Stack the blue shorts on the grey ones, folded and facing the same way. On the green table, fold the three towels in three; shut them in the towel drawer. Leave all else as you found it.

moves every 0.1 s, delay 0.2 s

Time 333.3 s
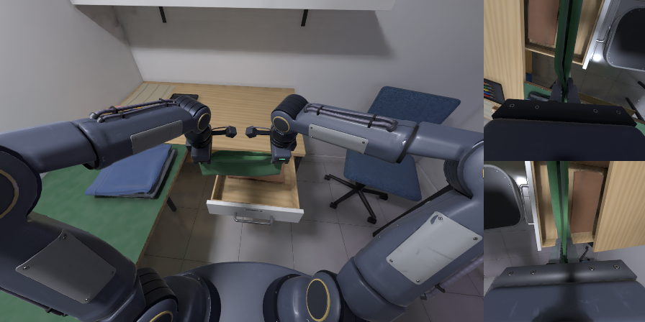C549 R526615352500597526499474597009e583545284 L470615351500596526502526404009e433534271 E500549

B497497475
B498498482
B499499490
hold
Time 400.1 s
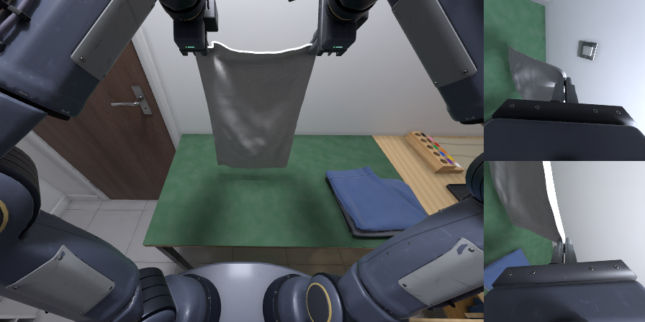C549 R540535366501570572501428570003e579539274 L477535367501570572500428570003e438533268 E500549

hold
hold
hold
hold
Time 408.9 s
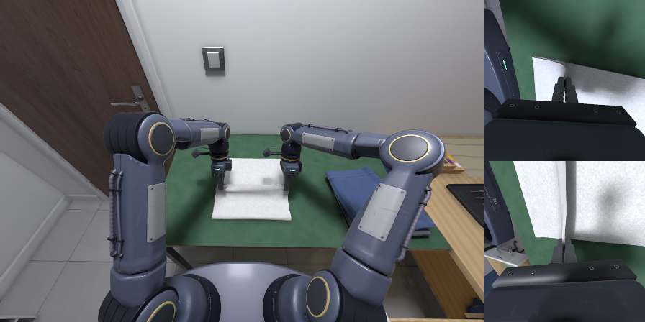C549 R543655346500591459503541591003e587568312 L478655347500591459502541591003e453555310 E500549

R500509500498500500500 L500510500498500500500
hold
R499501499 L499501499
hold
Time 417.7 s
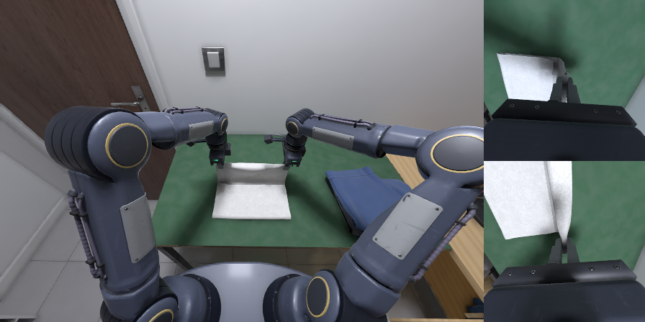C549 R542638360500599511501489599009e587554297 L478638362500599511502489599008e451542294 E500549

R499508466504500500500 L499509465504500500500
R500513469504500500500 L499513469504500500500
R500517473504500500500 L500517474503500500500
R499520476503500500500 L500519477503500500500
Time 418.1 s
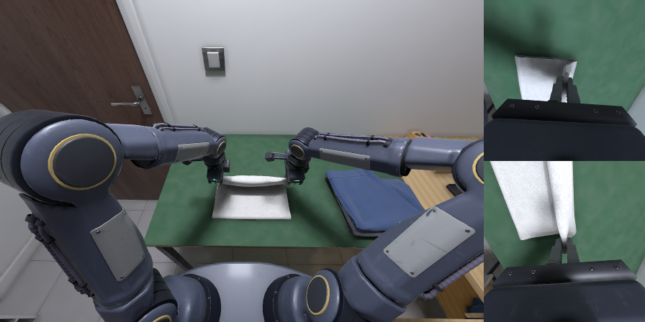C549 R542641346500598518501482598009e588547285 L478642347500598518502482598008e448537283 E500549

R499519478503500500500e501499497 L500519478503500500500
R500518482 L499519482503500500500
R500517488501500500500 L499518487
R499518490501500500500 L499518490
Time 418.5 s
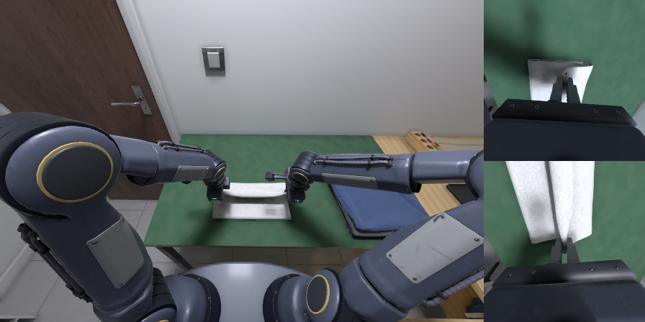C549 R542650336500597522501478597009e587545281 L478650338500597522501478597008e450535279 E500549

R499516490 L500516491501500500500
R499510493501500500500 L500509493
L500503496
hold
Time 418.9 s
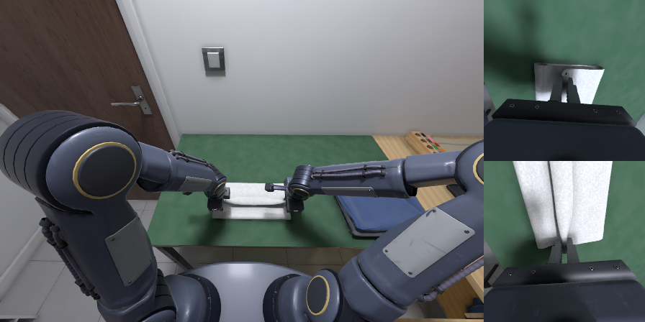C549 R542657333500597523501477597009e587546284 L478657334500597524501476597008e455536281 E500549

hold
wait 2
R500499499500500500509 L499499499500500500514
R500500498500500500515 L499500498500500500509
R500500497500500500508 L500500497
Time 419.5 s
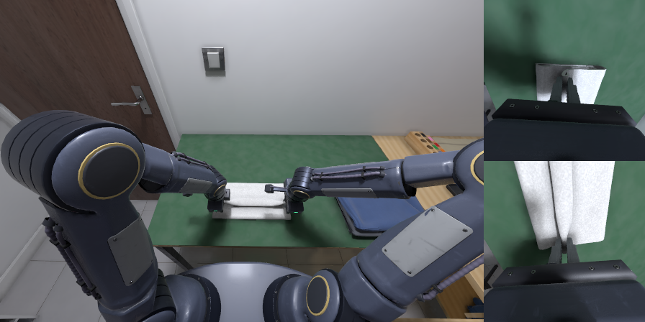C549 R542658332500597524501476597009e587546284 L478658333500597524501476597008e456536281 E500549

R500500497499500499517 L500500497499500500505
R500500497 L500500497
R499500497500500500510 L499500497499500499517
R499500497 L499500497
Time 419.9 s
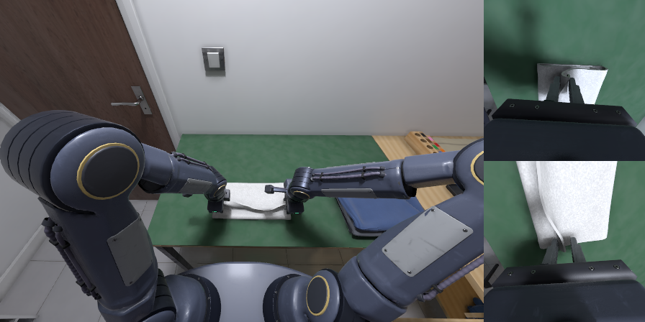C549 R542658331501597523501477597018e587546284 L478658333500597523501477597017e456536281 E500549

R500500496499500500500 L499501496
R500500493498500500500 L500501493499500501500
R500501490498500500500 L500501490498500501500e496500499
R500501488498500500500 L499501488498500500500e494500499
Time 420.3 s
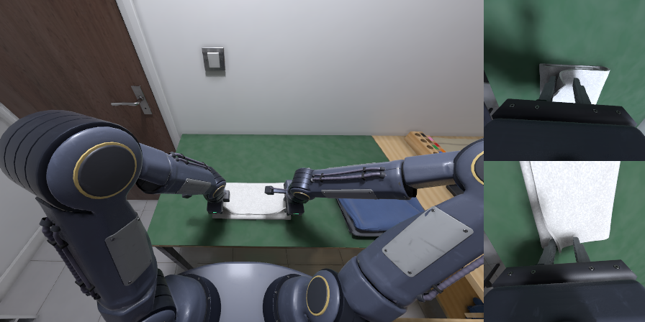C549 R542658330501598522501478598034e587546284 L478659331501597522501478597034e455536281 E500549

R499501488498500500500 L499501487498500500500
R499500487498500500500 L500500487498500500500
R499499486497500500500 L500499487497500500500
R499498487 L499498487
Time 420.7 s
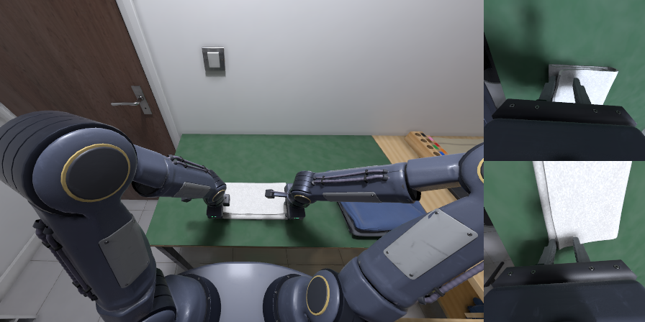C549 R542659325500598519501481598034e587546283 L478659326500598519502481598034e454536280 E500549

R500497488498500500510 L499497488498500500510
R500489492498500500500 L499489491497500500500
R499481498498500500536 L500481497497500500536
R499476506498500500500 L500477506
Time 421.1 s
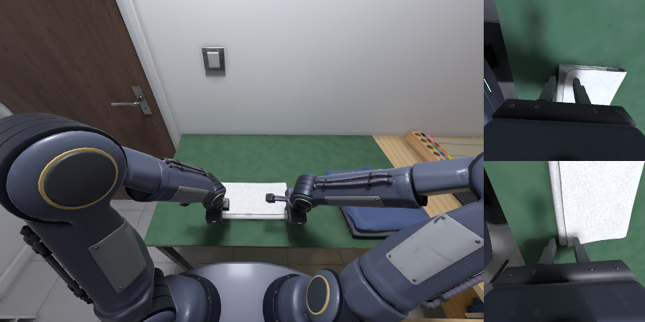C549 R542658320501599516501484599034e587544280 L477658321500599516501484599034e452535278 E500549

R500478512 L500478513
R500486510 L500486510
L499495503
hold
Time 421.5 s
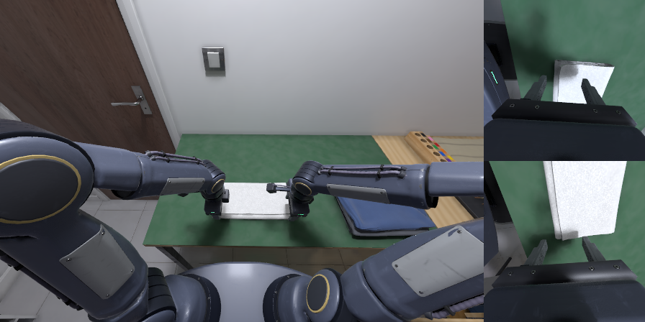C549 R542649324500599514501486599070e586542274 L478649325500599514501486599070e446534274 E500549

hold
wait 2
R494507502500500500504 L503508501
R489516504 L506516503500500500505
R488519505 L507519505
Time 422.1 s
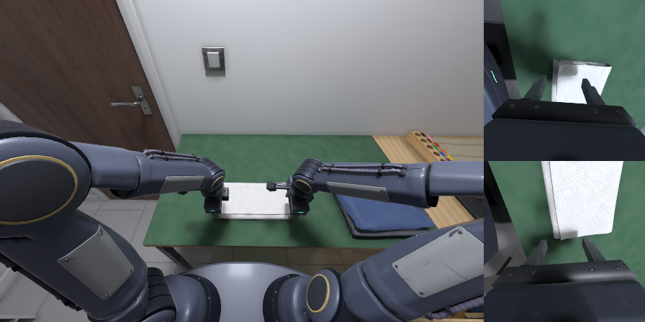C549 R542648324500599513501487599070e586542273 L477649325500599514501486599070e445533274 E500549

R489518504 L507518504
R492516502501500500505 L504515502501500499497
R497513499 L501513500
R500511498500500500497 L499512499
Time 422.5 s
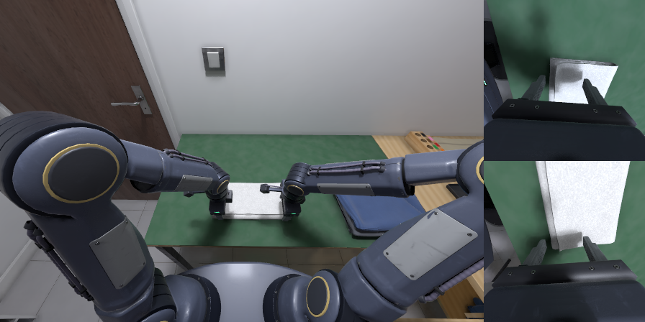C549 R538655326501599513501487599074e586546285 L480655327500599514501486599075e453536280 E500549

R499511499 L500512499
R500512500 L500511499
R500511499e502507511 L499510499
R500506499 L499506499
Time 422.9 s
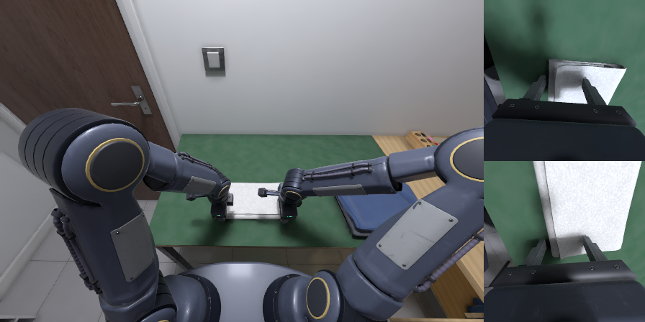C549 R537662326500599513501487599075e585549291 L481662327501599514501486599072e457538284 E500549

hold
hold
hold
hold
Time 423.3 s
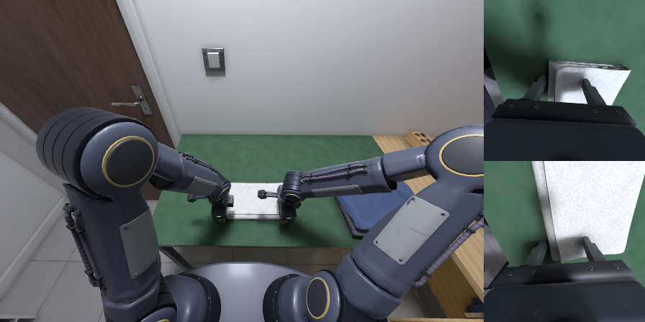C549 R537664326500599513501487599072e585550293 L481664327501599514501486599072e458538286 E500549

R500503500501500500494 L499504500501500500493
R500503501501500500487 L499504501501500500487
R500502502 L499504502
R500502503501500500482 L499504503501500500480
R500501502 L499503504
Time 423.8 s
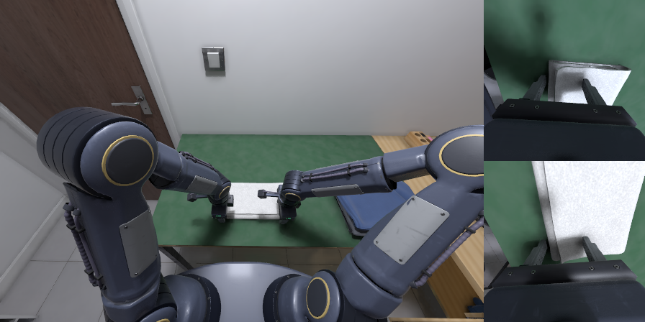C549 R537664326500599513501487599070e586551294 L481664328501599513501487599072e458539287 E500549

R500501503501500500493 L499502502501500500493
L499502503
R500501501500500500494 L499502501500500500493
R500501502 L499502502
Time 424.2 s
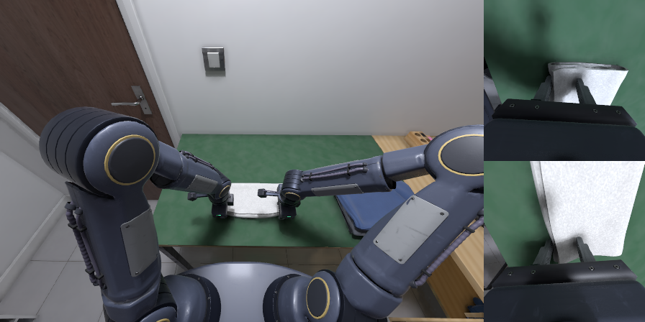C549 R537664328500599514501486599045e586551294 L481664329501599514501486599046e458539287 E500549

R500501501499500500493 L499502500499500501493
hold
R500501500499500499493 L499502499499500500493
R500501501 L499502500
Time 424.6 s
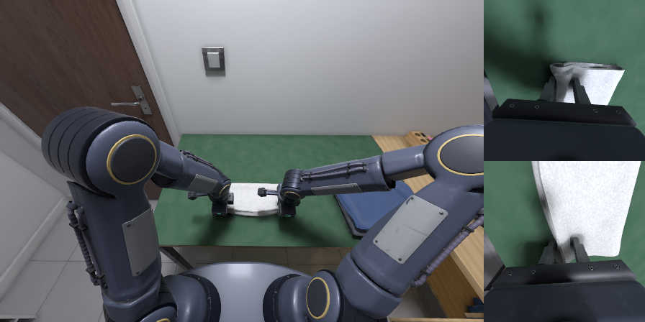C549 R537664329500599514501486599033e586551294 L481664330501599515501485599033e458539287 E500549

R500501500500500500493 L499502500499500500492
R500501501 L499502500
R500502500499500500493 L499503500499500501493
R500501501 L499502501
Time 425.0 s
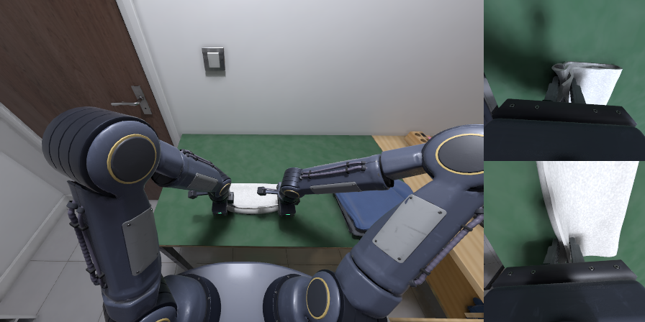C549 R537664330500599515501485599020e585551294 L481664331501599515501485599020e458539288 E500549

R501502500499500500494 L499502501499500500492
R500502501
R500501501500500500494 L499503501500499500495
R501501502500500500494 L499503502500499500495
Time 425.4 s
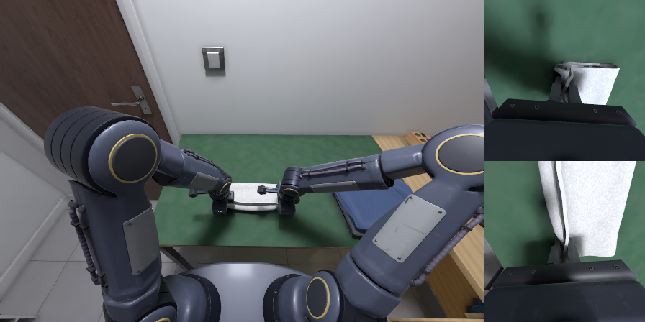C549 R537664330500599514501486599011e586551295 L481664332500599514502486599011e458539288 E500549

R501501501500500500495 L499502503500499500495
R500501501500500499495
R500501501500500499495
hold
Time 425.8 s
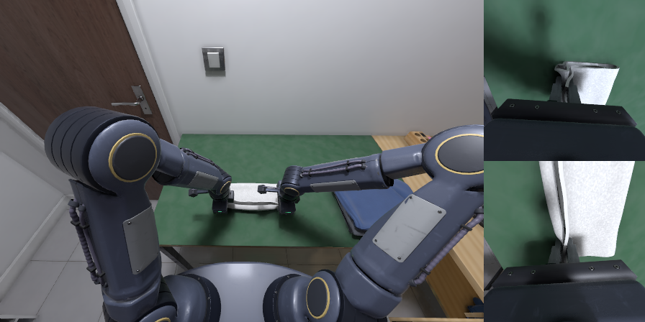C549 R537663331500599514501486599009e586551295 L481664332500599514501486599010e458539289 E500549

hold
hold
R501490504 L499491504
R500478508 L499479508
R500469511501500500500 L499470511501500500500
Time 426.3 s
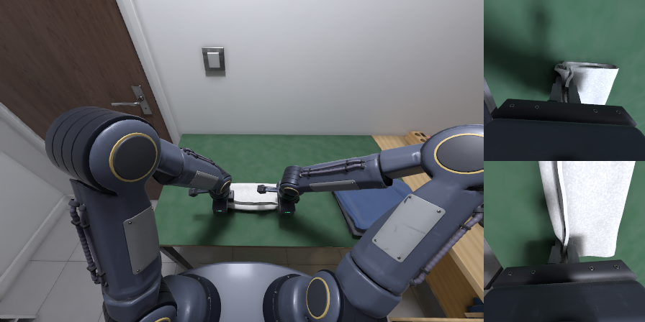C549 R537663331501599514501486599009e586552295 L481664332500599514501486599010e458539289 E500549

R500466513502500500500 L499466514502500500500
R500464515502500500500 L499463515503500500500
R500464516502500500500 L499464516
R500464516503500500500 L499465516503500500500
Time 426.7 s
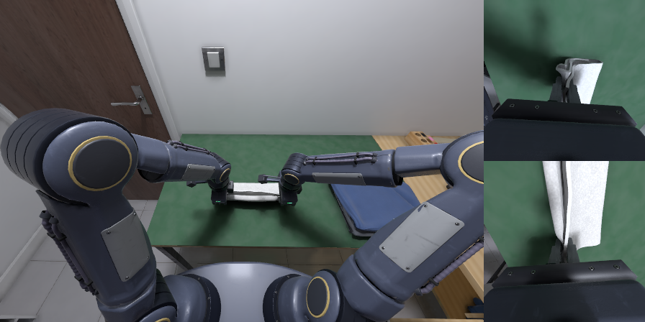C549 R537652335500599515501485599009e586547287 L481652337501599515501485599009e452536283 E500549

R500465516504500500500 L500465516504500500500
R500465517504500500500 L500465516504499500500
R498465517504500499500e500498494 L498465516504499501500
R490468514504500499500e498500501 L489468513504499500500
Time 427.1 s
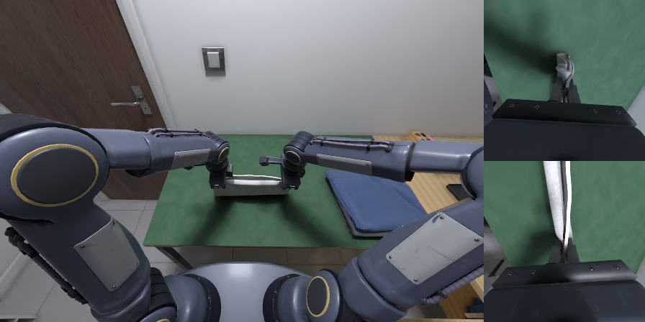C549 R537637343500598519501481598009e586544281 L481637344501598519501481598009e447535277 E500549

R482470511504499499500 L481470509503499500500
R477471509503498500500 L477471507503499500500
R478473509503499500500 L478472506503498500500
R487484506 L486483503
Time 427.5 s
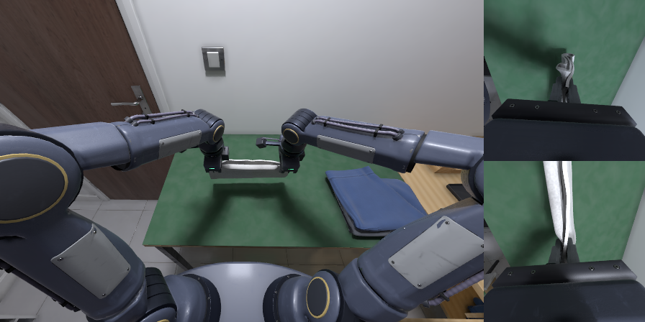C549 R533623349501597523500477597009e584544281 L477623349501597523500477597009e442534273 E500549

R495493502
hold
hold
hold
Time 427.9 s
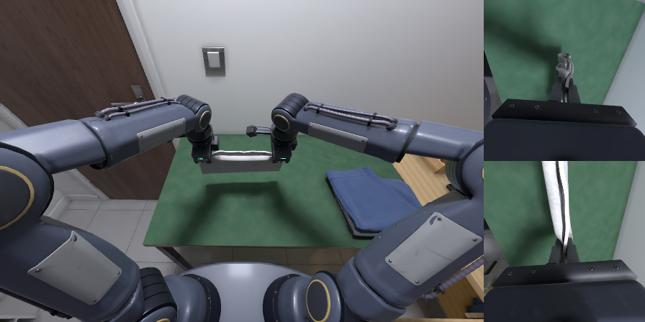C549 R527615352500597525500475597009e582544284 L471615351500597525499475597009e438533270 E500549

hold
hold
hold
hold
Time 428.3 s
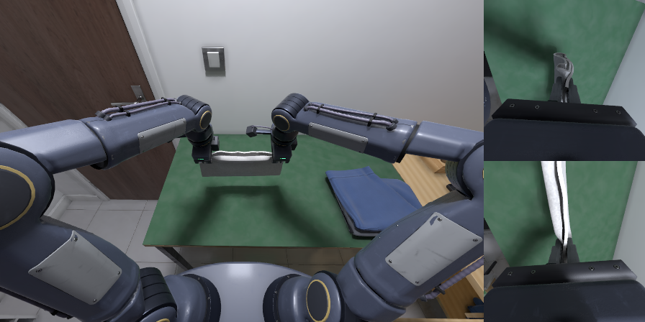C549 R527615352500597525500475597009e582544284 L471615351500597525499475597009e438533270 E500549

hold
hold
hold
hold
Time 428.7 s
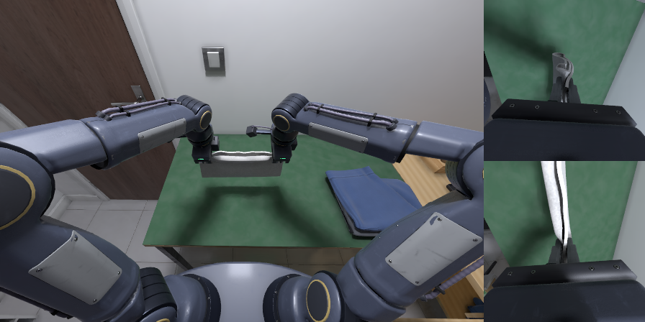C549 R527615352500597525500475597009e582544284 L471615351500597525499475597009e438533270 E500549

hold
hold
hold
hold
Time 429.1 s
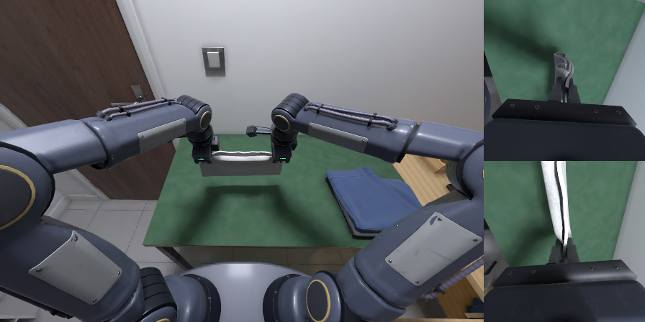C549 R527615352500597525500475597009e582544284 L471615351500597525499475597009e438533270 E500549

hold
hold
hold
hold
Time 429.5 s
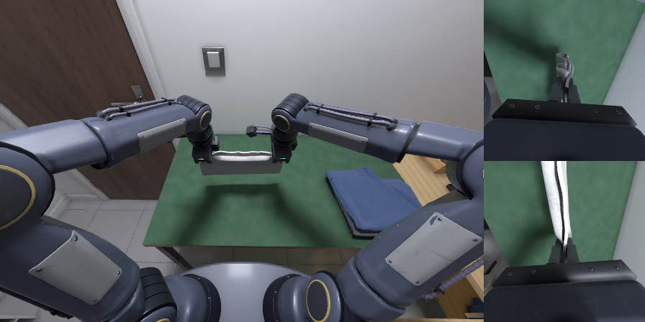C549 R527615352500597525500475597009e582544284 L471615351500597525499475597009e438533270 E500549

hold
B500500499
B499499494
B498498488
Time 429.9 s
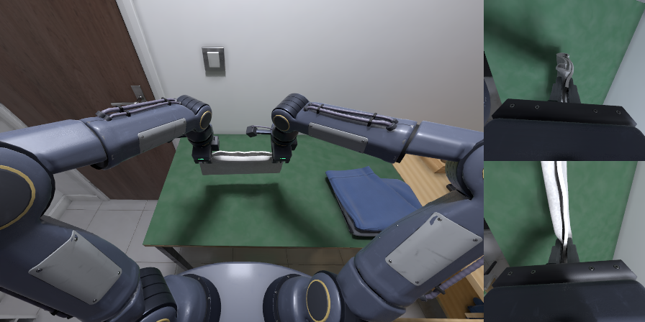C549 R527615352500597525500475597009e582544284 L471615351500597525499475597009e438533270 E500549

B498498481
B497497474
L500499500501500500500 B496496467
B495495461
